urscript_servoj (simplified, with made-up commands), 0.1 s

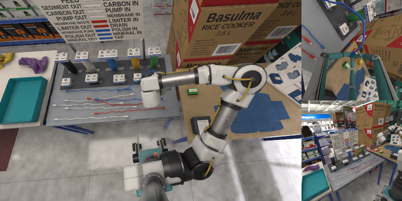R joints 140 31 -113 124 -101 96 -27, 536 -168 1022, 60 -41 -68, 16 -78 61, 5, tips 0 -10 197, 0 8 196, -6 7 197. Torso joints 243. Base. Camera 153 -15 1740, 35 -6 -93, -16 -99 0
servoj([2.4432, 0.5461, -1.9659, 2.1617, -1.7573, 1.6727, -0.4756])
rq_move(247)
set_thumb([0.000, -0.010, 0.197])
set_index([0.000, 0.008, 0.196])
set_middle([-0.006, 0.007, 0.197])
set_torso([0.243])
set_base([0.000, 0.000, 0.0000])

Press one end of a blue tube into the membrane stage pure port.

servoj([2.3990, 0.5237, -1.9584, 2.0505, -1.9041, 1.6080, -0.3751])
rq_move(174)
set_thumb([0.000, 0.025, 0.180])
set_index([-0.033, -0.019, 0.172])
set_middle([0.033, -0.019, 0.171])
